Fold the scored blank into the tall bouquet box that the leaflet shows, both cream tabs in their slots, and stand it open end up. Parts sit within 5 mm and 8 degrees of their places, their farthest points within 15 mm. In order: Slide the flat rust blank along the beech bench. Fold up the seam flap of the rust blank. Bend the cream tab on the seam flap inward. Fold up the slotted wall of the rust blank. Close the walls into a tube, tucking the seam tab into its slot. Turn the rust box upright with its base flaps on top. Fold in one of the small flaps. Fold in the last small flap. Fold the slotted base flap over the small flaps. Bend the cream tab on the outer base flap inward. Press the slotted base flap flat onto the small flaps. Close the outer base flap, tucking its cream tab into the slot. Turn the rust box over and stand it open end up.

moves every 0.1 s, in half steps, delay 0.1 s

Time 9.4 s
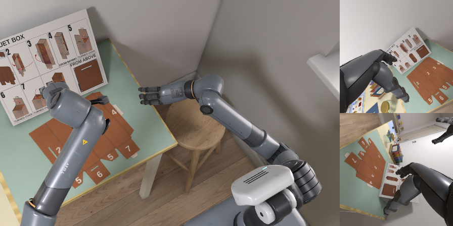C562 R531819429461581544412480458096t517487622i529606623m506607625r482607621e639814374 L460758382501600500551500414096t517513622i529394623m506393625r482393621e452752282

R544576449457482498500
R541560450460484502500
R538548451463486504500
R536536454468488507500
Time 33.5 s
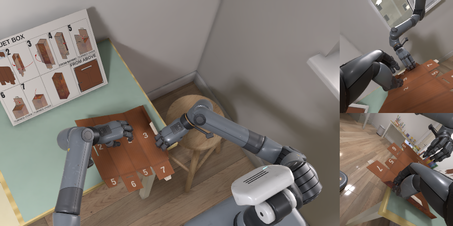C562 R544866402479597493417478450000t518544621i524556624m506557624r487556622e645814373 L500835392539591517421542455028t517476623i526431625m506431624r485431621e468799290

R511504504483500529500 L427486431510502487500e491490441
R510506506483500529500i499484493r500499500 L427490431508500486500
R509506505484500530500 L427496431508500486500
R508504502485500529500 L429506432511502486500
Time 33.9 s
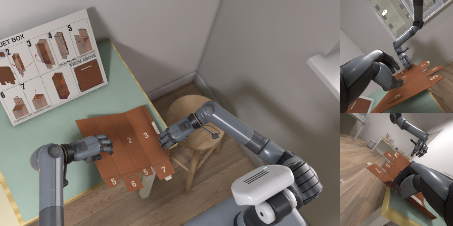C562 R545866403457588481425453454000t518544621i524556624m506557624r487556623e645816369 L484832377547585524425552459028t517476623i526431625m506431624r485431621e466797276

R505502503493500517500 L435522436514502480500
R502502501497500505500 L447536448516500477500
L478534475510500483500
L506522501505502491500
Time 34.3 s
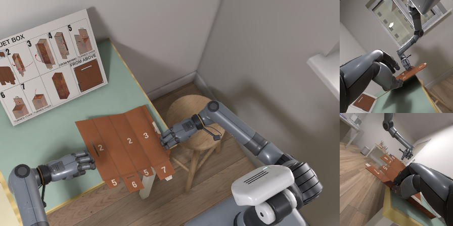C562 R545867403447582476431443457000t518544621i524556624m506557624r487557623e644818367 L472836365558575532434567466028t517476623i526431625m506431624r485431621e468799270

L517512510502502497500
L515508506499500497500
hold
hold
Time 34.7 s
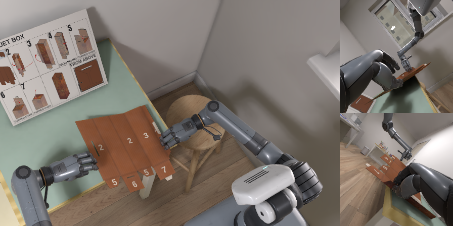C562 R546867403447582476430443457000t518544621i524556624m506557624r487557623e644818367 L475839366561572533436569467028t517476623i526431625m506431624r485431621e470802272

hold
hold
L511520502504498493500
L523540504505496487500t500498500i500503500m500502500r500503500
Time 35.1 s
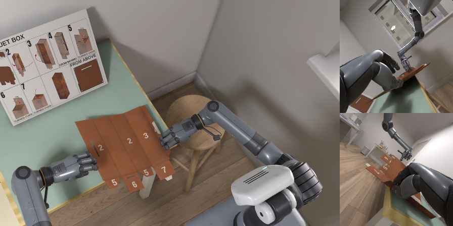C562 R546867403448582476430443457000t518544621i524556624m506557624r487557623e644817367 L475839366561572533436570467028t517476623i526431625m506431624r485431621e470802272

L533540510504496489500t500495500i500505500m500504500r500505500e517522510
L539530521504498493500i500505500e513516513
L542526523505500496500t500496500i500505500m500504500r500505500
L542522523t500497500m500504500
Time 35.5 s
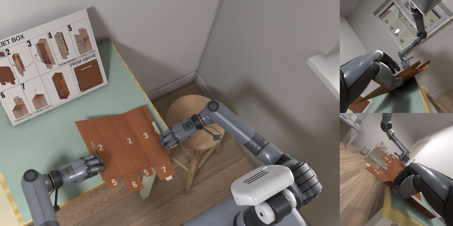C562 R545867403448582476430443457000t518544621i524556624m506557624r487557623e644818367 L483847370566565537443576469019t517471623i525436625m506435624r486435621e474806274

L525514513501500498500t500497500
L507504504t500496499i500503499m500501500r500501500
Lt500499500i500501500m500501500
Lt500498499i500502499r500504500
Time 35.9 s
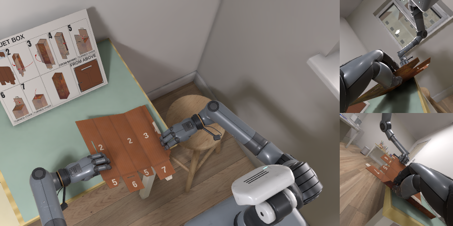C562 R546867403448582476430443457000t518544621i524556624m506557624r487557623e644818367 L487849372567564538443577470012t517468623i525440624m506438624r486438621e477809276

Rt504519491m500496498r500499500 L500500500t501491498i500505499m500502500r500505500
Lt500497500i500504500m500504500
Lt499499501r500505500
Lt499501502i500502501m500504501r500505500
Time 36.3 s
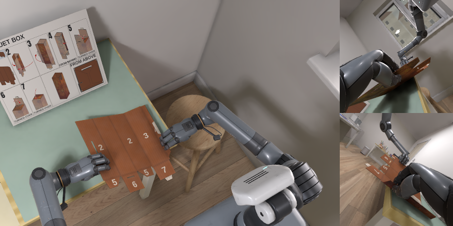C562 R546867403448582476430443457000t518544621i524556624m506557624r487557623e644818367 L487850372567564538443577470004t518463622i524443624m506441624r487443621e476809276

Lt500499501i500504500m500504500r500505500
Lt500496500i500504500m500505500
Lt500495500i500504500m500505500
Lt501494498i500503499m500501499r500503500
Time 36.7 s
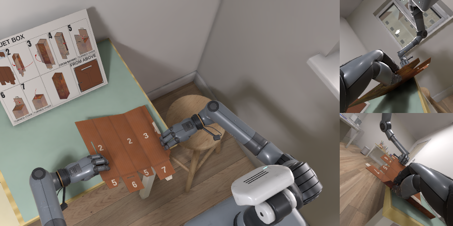C562 R546867403448582476430443457000t518544621i524556624m506557624r487557623e644818367 L487850372567564538443577470000t517463624i524446625m506446625r487448621e476809276

Lt502485495i499507497m500502498r500503499
Lt503477490i499511494m500505496r500504498
Lr500505498
Lt503478491i499512495m500506498
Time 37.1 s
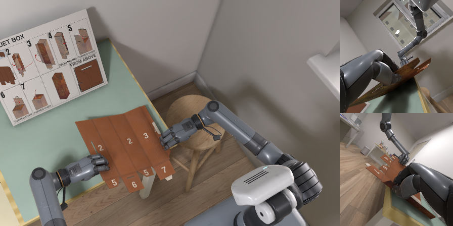C562 R546867403448582476430443457000t518544621i524556624m506557624r487557623e644818367 L487850372567564538443577470000t517461623i524447624m506447624r487448621e477809276

Lm500506498
R500498500501498498500 L502498501496500502500
R498490499504498493500 L506490506490500513500
R495480497507500488500 L511482509484500523500
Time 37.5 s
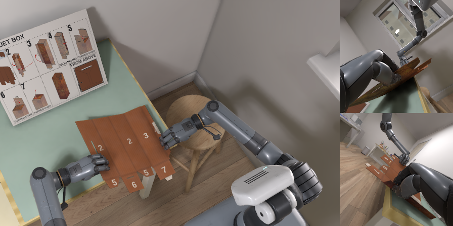C562 R546866403449583476430444456000t518544621i524557624m506557624r487557623e644817367 L487849372566566537442575468000t517461623i524448624m506448624r487449622e476809276

R491474495508500486500 L517478510483500529500
R488474493508500486500 L523480512482500531500
R488476493508500486500 L527482514482498531500e471468490
R486478492508500486500 L528486516483500532500
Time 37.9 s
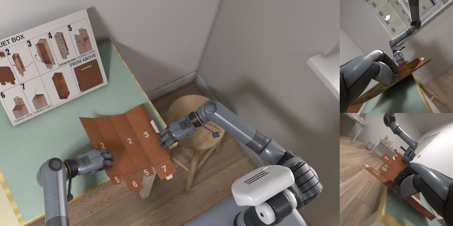C562 R544861402458589482424455453000t518545621i524556624m506557624r487557623e646815369 L491845374549583527427556460000t517461623i524448624m506448624r487449622e472804272

R483480493508500486500 L531492518483500532500
R485482491507500488500 L534492520483500529500
R491488495505500491500 L537492520483500529500
R497496498 L539492521484498530500r500506497
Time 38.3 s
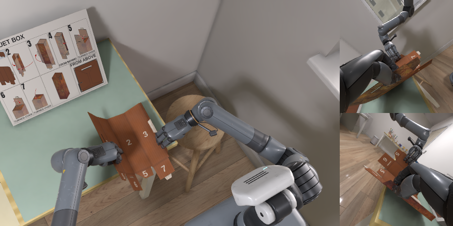C562 R541857401467594487420465450000t519545621i524557624m506557624r487557623e647814371 L497844378527595515416531455000t517461623i524448624m506448624r487449622e466798274

L540490523484498530500
L543488525482500531500
L543492525482500531500
L543496525484498530500
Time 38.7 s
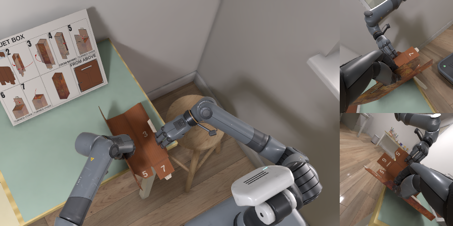C562 R541857401468594488420466450000t518545621i524557624m506557624r487557623e647813372 L506842382504600502412504453000t517461623i524448624m506448624r487449621e464794284

L545500526484498530500
L545504526484498530500
L545510526484498530500
L541512524485500529500
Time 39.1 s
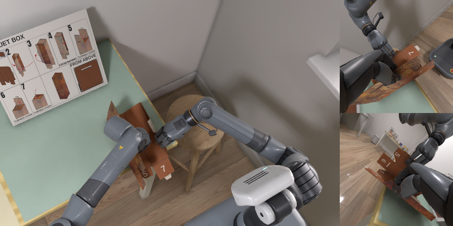C562 R541857401468594488420466450000t518545621i524557624m506557624r487557623e647814372 L515842387480597489415478453000t517461623i524448624m506448624r487448621e466792300

L524508514490500517500
hold
hold
hold
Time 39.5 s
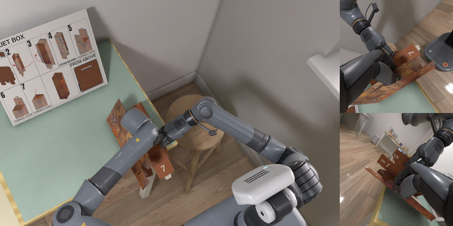C562 R541857401468594488420466450000t518545621i524557624m506557624r487557623e647814372 L519843390470594483418466455000t517461623i524448624m506448624r487448621e471792311

L477498488498498508500
L455498478494498515500
L446508473491500515500
L447520471491500515500
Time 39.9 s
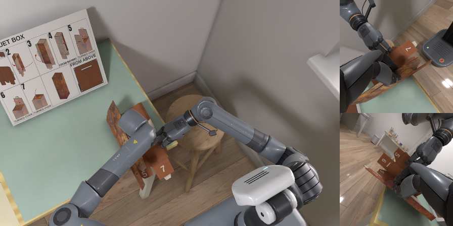C562 R541857401468594488420466450000t518545621i524557624m506557624r487557623e647814372 L513842386464591481420459456000t517461623i524449624m506448624r487449621e469790309

L456530476489498519500
L470532484488498521500
L485530494486500524500
L495526497485500529500
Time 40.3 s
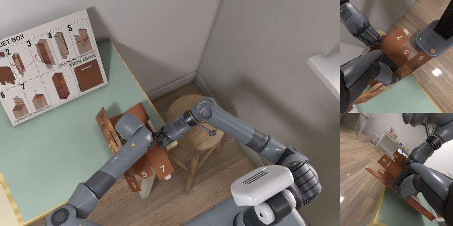C562 R541857401468594488420466450000t519545621i524557624m506557624r487557623e647814372 L504848382451583473427444460000t517461623i524449624m506448624r487449621e467789308

L498526499485500529500
L498528499485500529500
L500530500485498529500
L500532500485498529500
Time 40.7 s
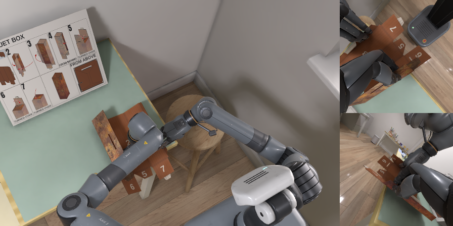C562 R541857401468594488420466450000t519545621i524557624m506557624r487557623e647814372 L503853381435567464441425468000t517461623i524448624m506448624r487449621e473790317

L500534500485500529500
L502528501487500525500t504477490m500504498
L501508498498500503500e505496508
L499486497511502481500
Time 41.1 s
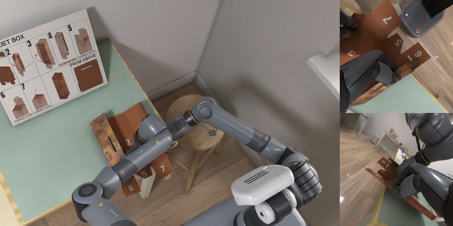C562 R541857401468594488420466450000t519545621i524557624m506557624r487557623e647814372 L503859381424550458456413476000t517461623i524448624m506448624r487449621e481791325

L498478496517502471500
L496478495516500470500
L495478497516498470500
L497478498516498470500
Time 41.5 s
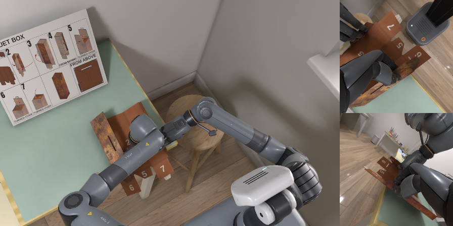C562 R541857401468594488420466450000t519545621i524557624m506557624r487557623e647813372 L503855380436569466439428467000t517461623i524448624m506448624r487449621e474790318

L495478497516500470500
L495480497517500471500
L495482497517498471500
L495482497516498470500
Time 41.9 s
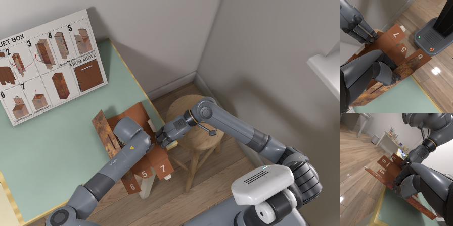C562 R541857401468594488420466450000t519545621i524557624m506557624r487557623e647813372 L502851380454585476425448459000t517461623i524448624m506448624r487449621e467789307

L494484499516500470500
L494486499515500471500t503483494i499508497m500503499r500505498
R495494497504500489500 L497492498510498483500t501494498i500503499m500501499r500502499
R490490494510500478500t502519491r500499500 L500494500504498493500t500501500i500499500m500499500r500500499
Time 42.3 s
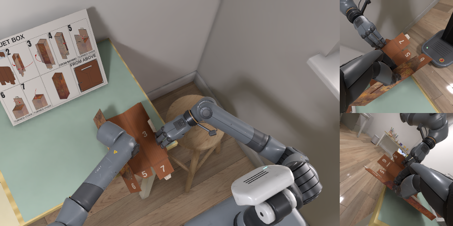C562 R541857401469594488420467450000t519545621i524557624m506557624r487557623e647813372 L502848380473595486416470455000t517461623i524448624m506447624r487448622e463789296

R488488493514500476500 L502484501506500490500t500501500i500499500r500499500
R487488495515502474500 L503472502508500482500t500501500i500498500m500498500r500498500
R487488495515502474500m500495497r500500499 L506466501512500477500t500502500i500498500m500498500r500498500
R488490493513500478500t502514493i499487495m500496498r500500499 L505464503514498476500t500506500i501492500m500494500r499493500
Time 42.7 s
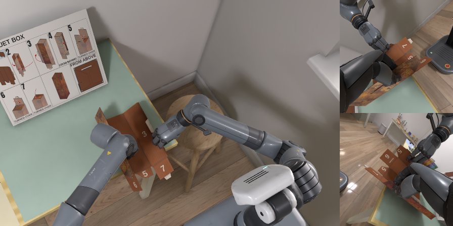C562 R539855400488599498415489448000t518545621i524557624m506557624r487558624e644811377 L503843381484598491413482453001t517463624i524446625m506446624r487446622e462788292

R493494496508500486500t501505498i500496498m500499499r500499500 L503466502513498475500t500511500i501488500m500488500r499487500
R498494499t500499500i500501500m500501500r500500501 L501468503513500475500i501489500m500489500r499490499
R498482499t500499500i500501500m500501500r500501500 L485476510514500473500r499492500
R498470499499498502500t500498500i500501500m500502500r500502500 L466486517516500470500m500497500
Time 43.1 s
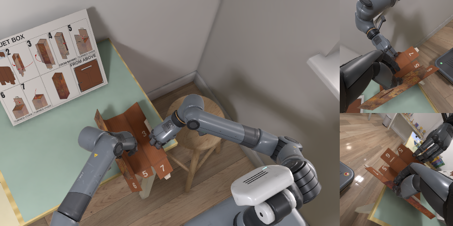C562 R538853399497600503415499448000t518544621i525559625m506559624r486558624e641810380 L504836382503600502412504452022t517473624i525434625m506434624r486435621e461788286

R502472504492500509500t500498500i500502500m500502500r500503500 L452500518518500466500i500499500r500498500
R506480510486502520500t500492501i501505500m500505500r499506499 L449512516518500466500
R509490517482500527500t499489502i501505500r499507499 L451520513517500468500
R513496522481500528500t499490502i500503500r499506498 L454528507518500469500
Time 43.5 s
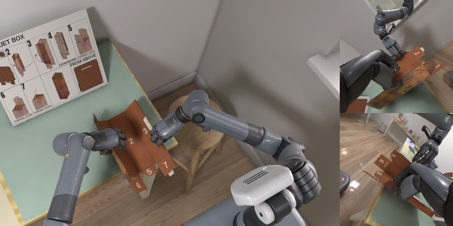C562 R538847400486599496415486449008t518539622i525562625m506563624r486563623e643809380 L494836386528595515417531454025t517474624i525433625m506432624r486432621e463792283

R514504527483502529500r500501498 L457538505518500469500
R512508530483502529500t500496501 L461544503517500468500
R510512534481500528500 L469546501515502471500
R509516536481500528500r500499500 L480544498514500476500
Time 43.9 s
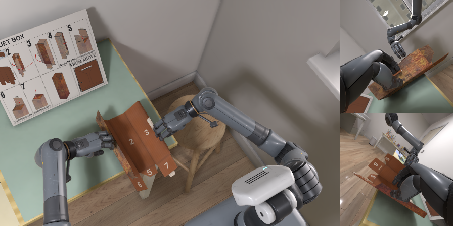C562 R541848406465592483421461453018t517530623i525564625m506564624r486566621e645811376 L486844388550582527428557460025t517474624i525433625m506432624r486432621e468800285

R506518536482502527500 L489532498510500483500
R505520538482502527500 L496520500503500490500
R501522538483500529500 L497508501502500497500
R497526536484500528500
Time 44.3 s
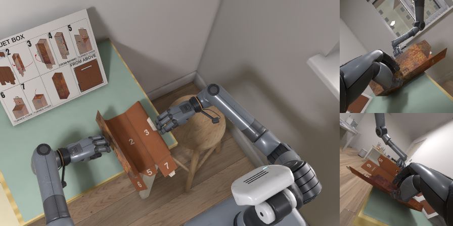C562 R541852414446579471431439461019t517529624i525564625m506564624r486565621e640814375 L484850388559574532435567464025t517474624i525433625m506432624r486432621e473804291

R492526533484502523500
R489524526486502520500
R493518517491500515500
R497510510495500509500
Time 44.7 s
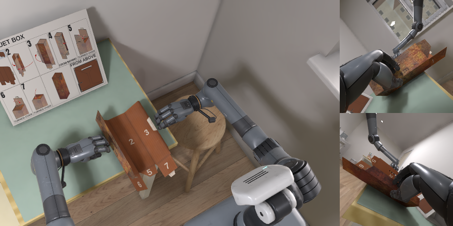C562 R539856420432564463444423469019t517529624i525564625m506564624r486565621e628814379 L484850388559574532435567465025t517474624i525433625m506432624r486432621e473804291

R500504504
hold
hold
hold
R489502503500494500500 L520498505500494500500
